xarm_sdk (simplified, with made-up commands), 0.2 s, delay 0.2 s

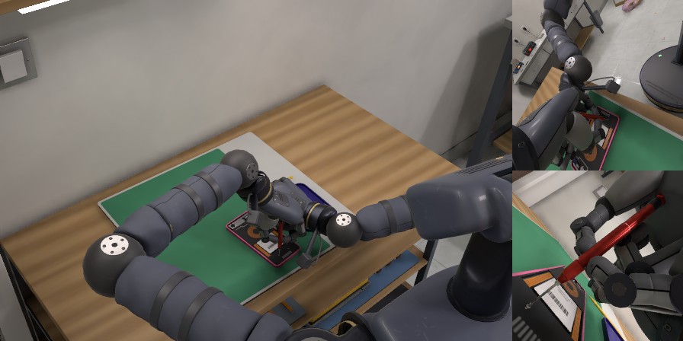R 608 68 836, 73 25 -64, 46 51 73, 0, tips 35 65 102, 21 42 64, 5 40 64, -10 38 59, -22 38 55. L 473 77 852, 6 9 -99, 24 97 10, 0, tips 18 -37 106, 19 -57 107, 6 -45 63, -10 -43 57, -21 -41 52. Base. Camera -283 470 1796, 69 -31 -66, -39 -92 2
right.set_servo_cartesian([608.2, 68.3, 835.7, 131.3, 15.1, 121.6])
right.set_gripper_position(0)
right.move_thumb(34.8, 65.2, 101.9)
right.move_index(20.7, 41.7, 64.0)
right.move_middle(5.4, 40.0, 64.2)
right.move_ring(-9.9, 38.0, 59.0)
right.move_little(-22.1, 37.8, 54.9)
left.set_servo_cartesian([473.1, 77.2, 851.7, 174.2, 2.1, 166.1])
left.set_gripper_position(0)
left.move_thumb(17.8, -36.6, 106.0)
left.move_index(18.5, -57.1, 107.3)
left.move_middle(6.0, -44.6, 63.4)
left.move_ring(-9.7, -42.7, 56.9)
left.move_little(-21.3, -41.4, 51.8)
base.move(0.0, 0.0, 0.0)

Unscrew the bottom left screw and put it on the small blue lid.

right.set_servo_cartesian([608.5, 68.3, 835.9, 131.3, 15.1, 121.6])
right.move_thumb(34.3, 65.5, 101.7)
right.move_index(20.6, 41.7, 64.5)
right.move_middle(5.4, 39.7, 64.3)
right.move_ring(-9.9, 38.0, 58.9)
right.move_little(-21.8, 37.4, 55.0)
left.set_servo_cartesian([472.8, 78.5, 850.4, 174.2, 2.1, 178.6])
left.move_thumb(18.8, -41.5, 103.4)
left.move_index(19.0, -53.3, 105.7)
left.move_middle(6.0, -44.6, 63.9)
left.move_ring(-9.8, -42.8, 56.5)
left.move_little(-21.5, -40.6, 52.7)
